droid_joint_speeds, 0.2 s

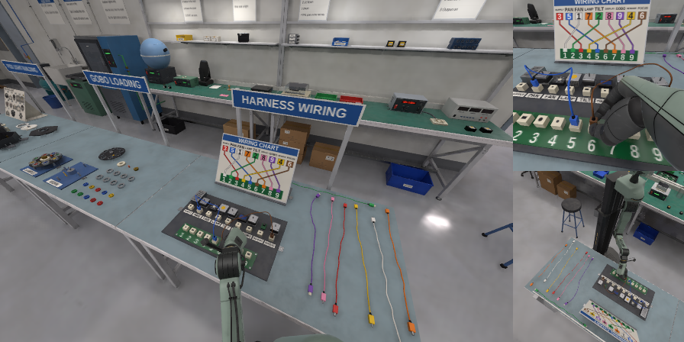R joints 40 -8 126 -3 -71 54, 471 -286 844, 56 11 -82, 15 -99 -3, 1, tips 20 42 148, 22 69 150, 8 54 76, -13 52 68. Torso joints 593. Base. Head -49 39. Camera 86 -64 1584, 52 -58 -63, -75 -66 0

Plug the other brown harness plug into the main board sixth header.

[0.00, 0.00, 0.01, 0.00, 0.00, 0.00, 0.99, -0.001, -0.006, 0.001, -0.001, 0.005, -0.003, 0.000, 0.000, 0.000, 0.000, 0.000, 0.000, 0.001, 0.000, 0.000, 0.00, 0.00, 0.00]
